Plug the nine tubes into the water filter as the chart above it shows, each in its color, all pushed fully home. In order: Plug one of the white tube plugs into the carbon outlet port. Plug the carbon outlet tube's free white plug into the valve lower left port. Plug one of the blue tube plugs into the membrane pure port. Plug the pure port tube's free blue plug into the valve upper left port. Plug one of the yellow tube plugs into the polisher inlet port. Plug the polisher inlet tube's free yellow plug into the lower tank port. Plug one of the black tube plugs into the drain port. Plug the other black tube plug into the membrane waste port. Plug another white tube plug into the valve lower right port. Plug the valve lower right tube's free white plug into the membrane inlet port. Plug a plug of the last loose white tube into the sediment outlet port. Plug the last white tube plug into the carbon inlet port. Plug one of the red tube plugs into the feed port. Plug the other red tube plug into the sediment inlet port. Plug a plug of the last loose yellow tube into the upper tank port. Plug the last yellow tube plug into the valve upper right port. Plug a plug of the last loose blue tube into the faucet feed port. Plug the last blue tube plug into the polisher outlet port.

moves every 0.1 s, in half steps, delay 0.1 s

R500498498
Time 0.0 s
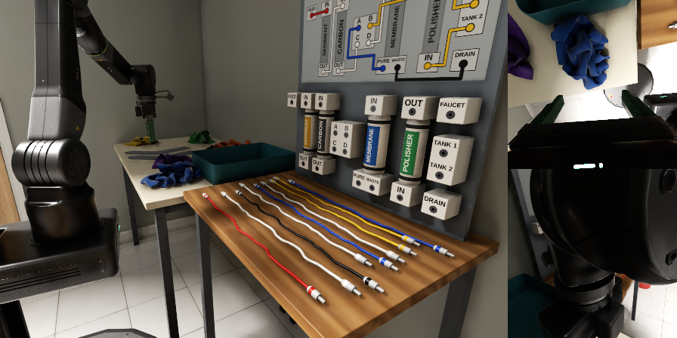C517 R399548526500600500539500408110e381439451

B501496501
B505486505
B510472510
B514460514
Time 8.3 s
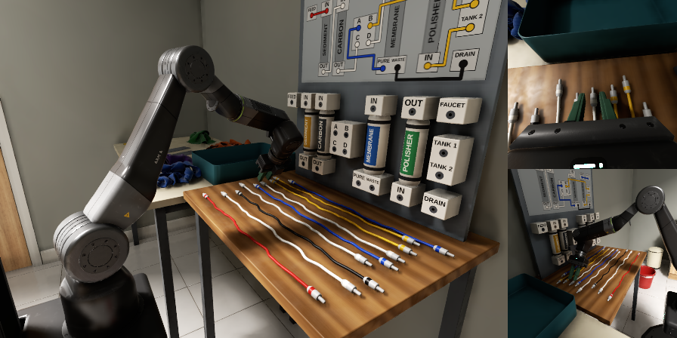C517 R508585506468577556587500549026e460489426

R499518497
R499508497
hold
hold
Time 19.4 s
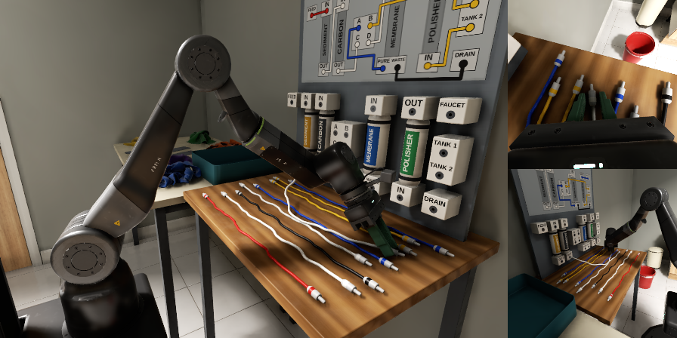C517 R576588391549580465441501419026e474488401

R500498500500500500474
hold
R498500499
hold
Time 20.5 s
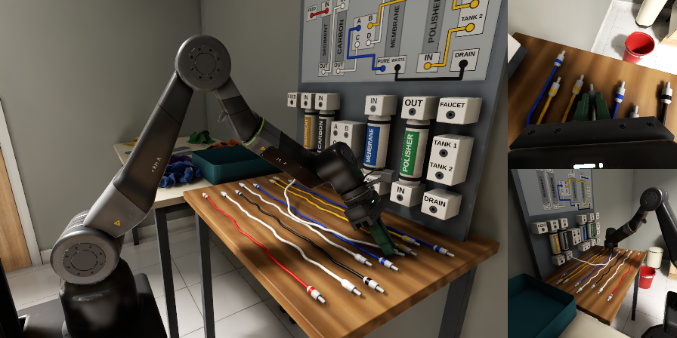C517 R576587391549580465441500419012e473488401

R474410518499488502500
R459412532501478503500
R445424546501468503500
R438436554501464504500
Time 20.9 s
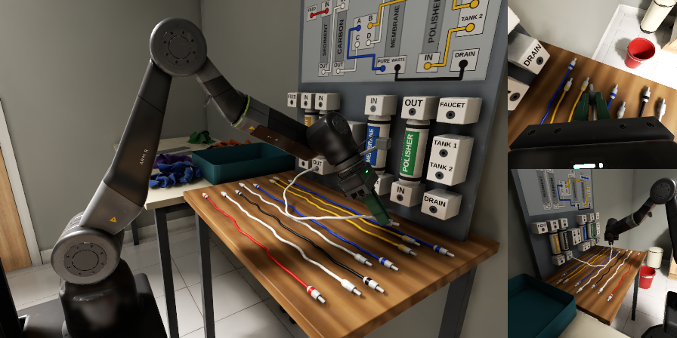C517 R571570395551580470449500414012e461480399

R435444555502464505500
R435448557502464505500
R438446560501462503500
R448446568501462503500
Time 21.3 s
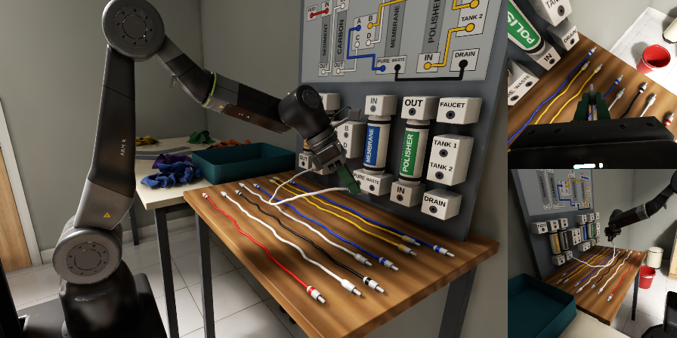C517 R557556407555582486475500403012e442473395

R457450578502464501500
R471466592501464498500
R481484599501462496500
R488496604502462494500
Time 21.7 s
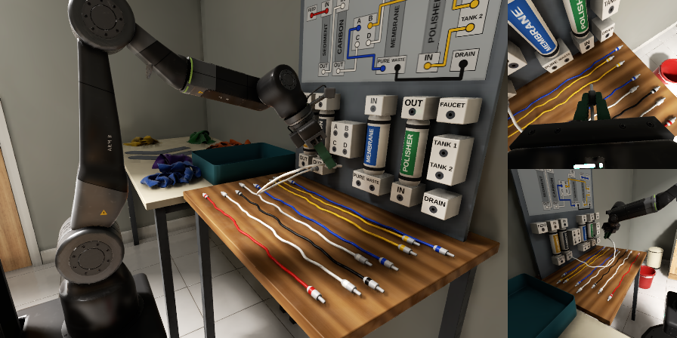C517 R547546425557582502504500400012e432470393

R490500605503464492500
R490504605502464494500
R495506602502464494500
R507508598502466494500
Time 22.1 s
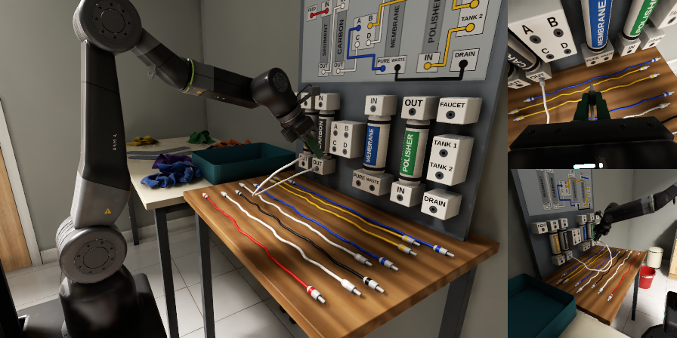C517 R544546448558579519531500405012e433471397

R522506591503472497500
R539508568503484499500
R551508542
R544502525
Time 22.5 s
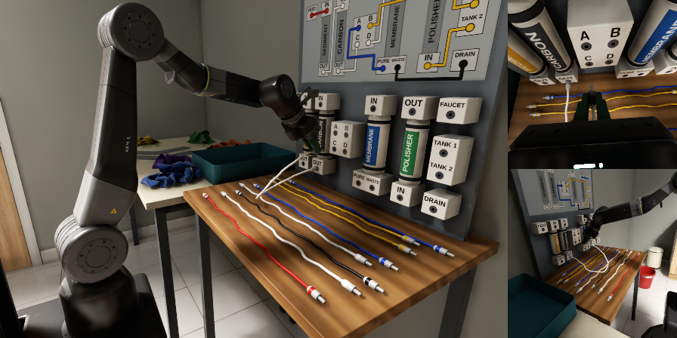C517 R549548467555578531550500413012e441474405

R532498516
R514496507
R504498501
hold
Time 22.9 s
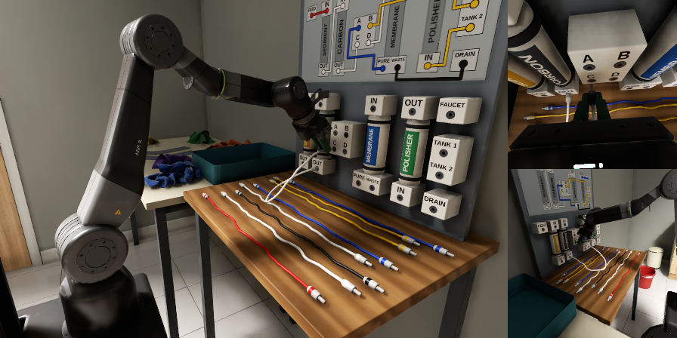C517 R557549472555578532550500413012e447477410

hold
hold
R506498502
R513498505
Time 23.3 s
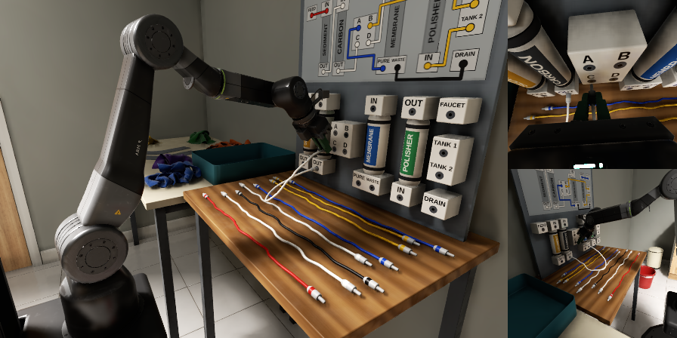C517 R557549472555577532550500413012e447477410

R515500505
R512498507
R511500506
hold
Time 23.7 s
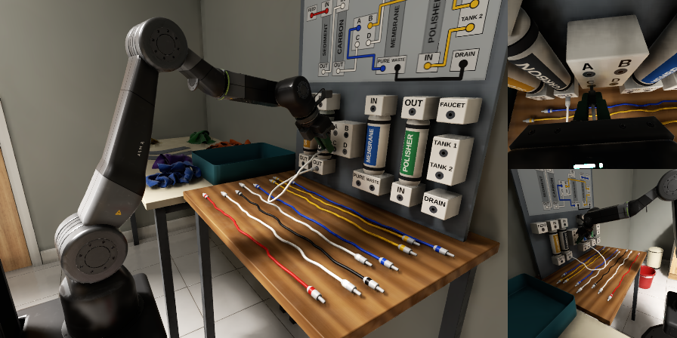C517 R559549473554578531550500413012e450479412

hold
hold
R514500507501500496500
R523502513502500494500
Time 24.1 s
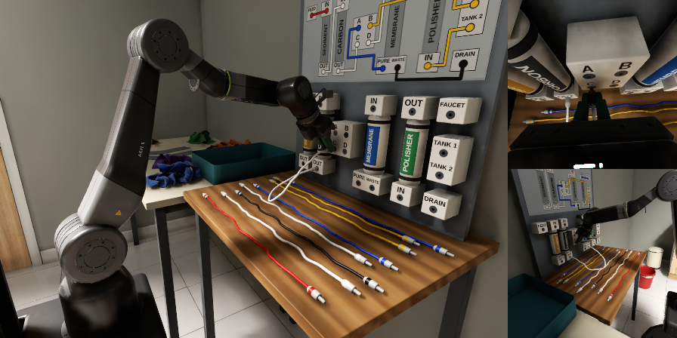C517 R560549473554578531550500413012e450479412

R530502517
R537504520504500495500
R540504523
R532504518505500491500
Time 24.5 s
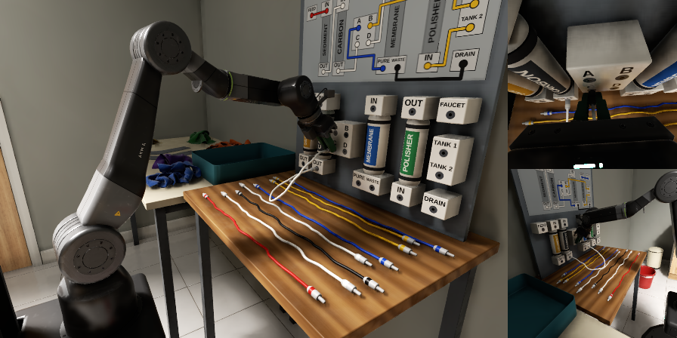C517 R562549474554578531550500413013e452480414

R523502513505500493500
R511500506502500494514
R502500501
R497498497
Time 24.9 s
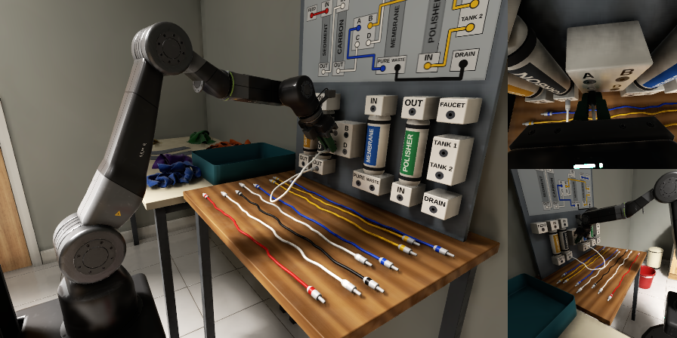C517 R562549474554578531550500413012e452480413

R497498497503500497500
hold
hold
hold
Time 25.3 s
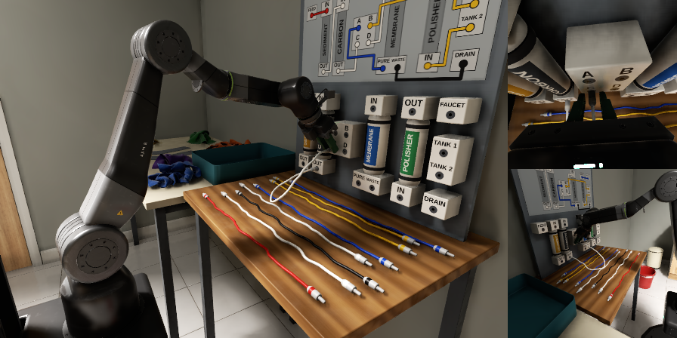C517 R562549474555577532550500413026e451479413

hold
hold
hold
R484486490
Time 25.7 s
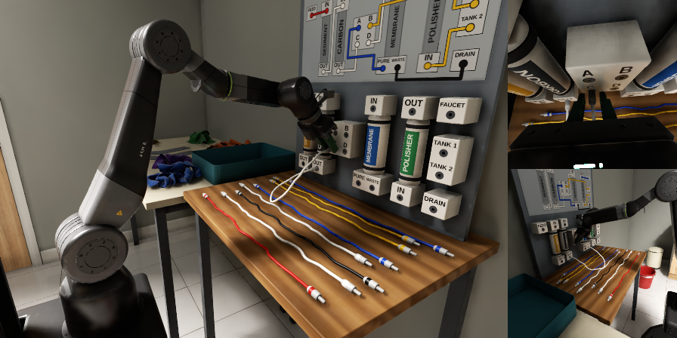C517 R561549474555577532550500413026e451479412

R475472476
R488466445499504502500
R512472419499510504511
R534486408498514506500
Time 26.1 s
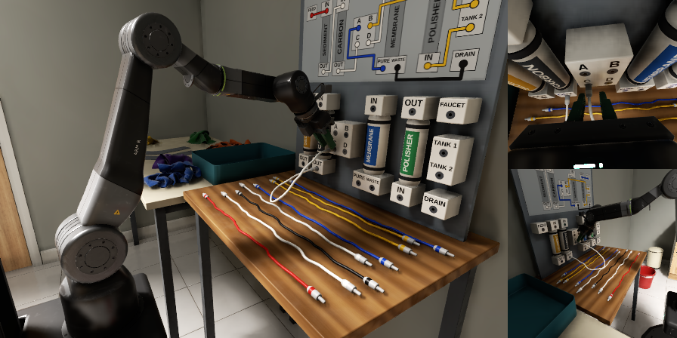C517 R558544468555577531549500413026e447477408

R543498405498516506500
R548516404496520505500
R545528406496524505500
R542538409498528506500
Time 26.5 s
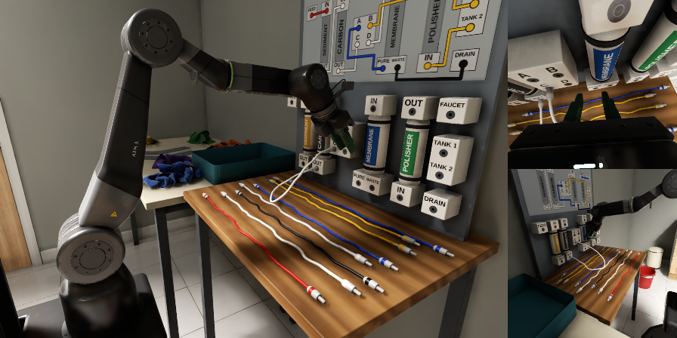C517 R568544447555580523537500407037e450477403

R539546410499530504500
R543548411499530502500
R544546414497530501500
R546544415499532497500
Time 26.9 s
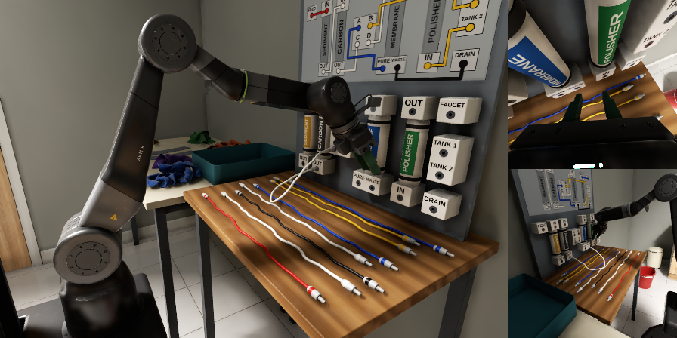C517 R578554427556582510516501401037e458480402

R548544415499532496500
R550544416498532495500
R552544417498534493500
R552542417499534491500
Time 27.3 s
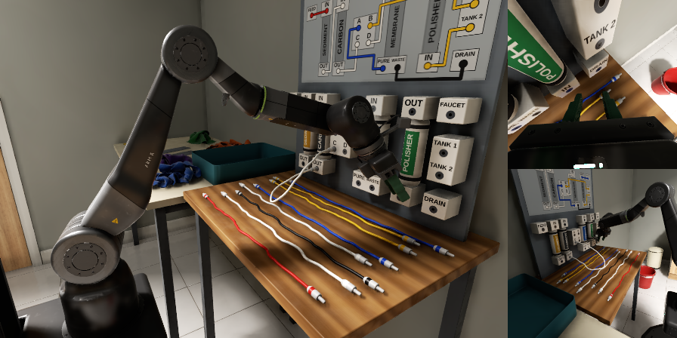C517 R589564409558581495492500400037e469485400

R548540420497530490500
R540530438499524491500
R527520456500518494500
R512508479499510496500
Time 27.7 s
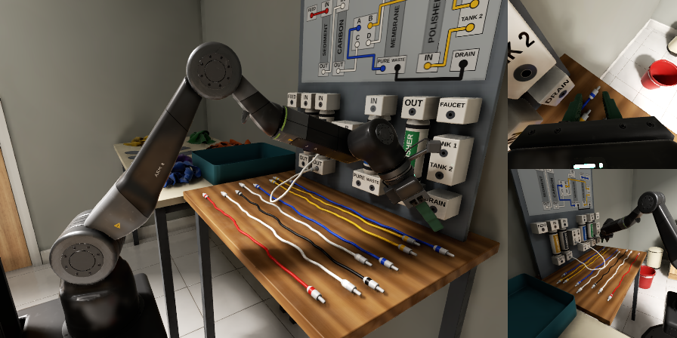C517 R600573392560578481470500405037e480492398

hold
hold
hold
hold
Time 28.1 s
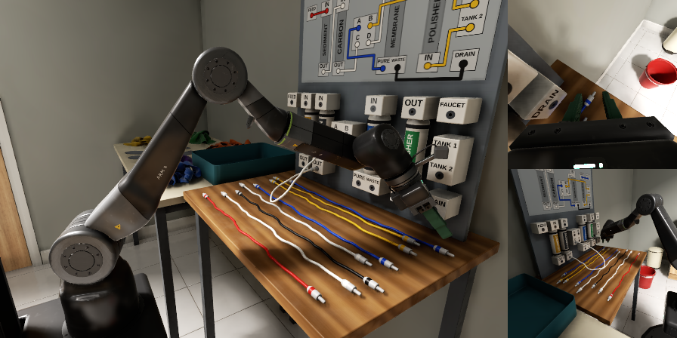C517 R602575389561576478466501406037e482494397

hold
R497496501
hold
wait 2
R503512503499502497500
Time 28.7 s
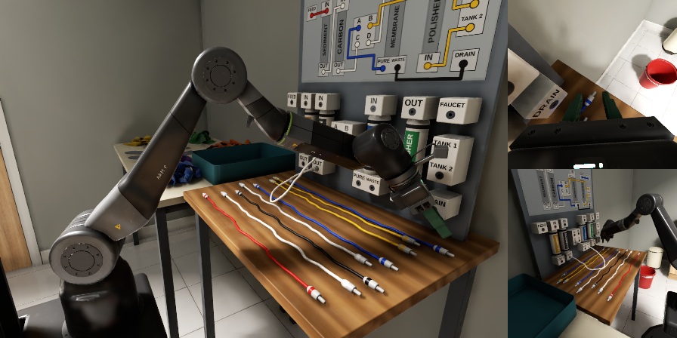C517 R602574389561576478466501406037e482494397

R508528507498504495500
R512542509498506495500
R512548509498506495500
R506542506498504495500
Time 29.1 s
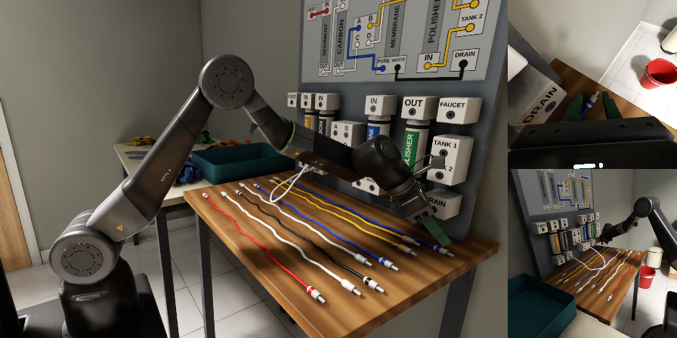C517 R604582391562574475462500407037e485497399

R501532503
R498518499
R498508499
hold
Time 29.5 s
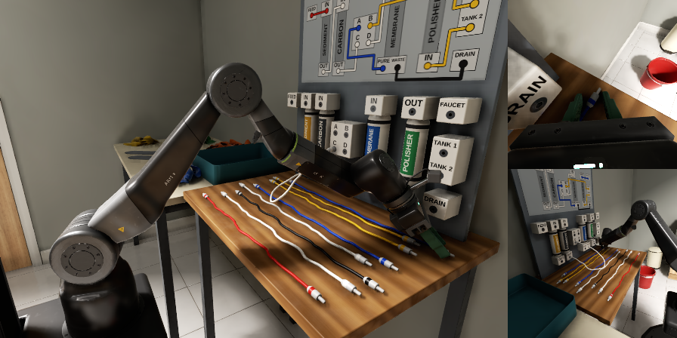C517 R605588391563573474461500408037e489500400

hold
R497498501500500500463
hold
hold
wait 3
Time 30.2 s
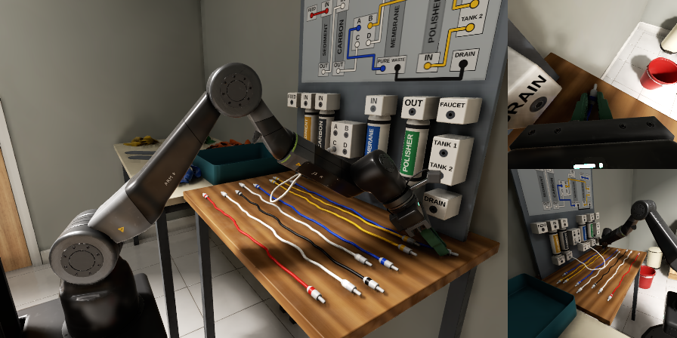C517 R605588391563573474461500408013e489500400

hold
hold
hold
hold
